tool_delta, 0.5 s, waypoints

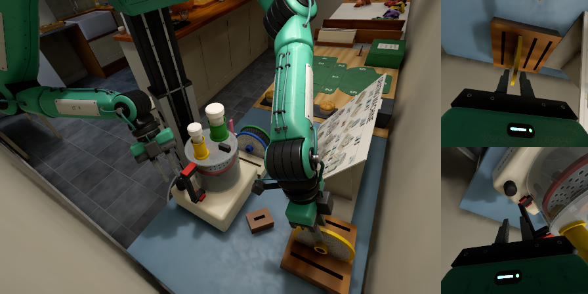R -198 440 363, 27 88 -38, 92 -13 36, 24. L 160 483 210, 35 92 -20, 50 0 87, 24. Base. Camera 628, -9 69 72, 99 13 0

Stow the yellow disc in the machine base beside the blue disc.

R500500500 L509500520500500500500 B500500500
